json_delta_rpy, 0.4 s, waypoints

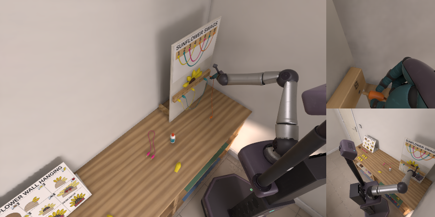R 750 106 1076, 54 35 -76, 54 -84 0, 4, tips 16 33 124, 16 60 126, 6 44 68, -9 41 61, -22 40 55. Base. Camera -260 686 2096, 61 -12 -79, -20 -98 -1

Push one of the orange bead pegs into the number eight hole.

{"arm": {"position": {"x": 9.5, "y": 6.2, "z": -0.2}, "grip": 0.00, "thumb": {"thumb_x": 0.5, "thumb_y": 4.0, "thumb_z": -0.9}, "index": {"index_x": 0.2, "index_y": -4.1, "index_z": -1.6}, "middle": {"middle_x": -0.1, "middle_y": -0.2, "middle_z": 0.3}, "ring": {"ring_x": 0.0, "ring_y": 0.1, "ring_z": -0.2}, "little": {"little_x": 0.3, "little_y": -0.6, "little_z": -0.1}}}
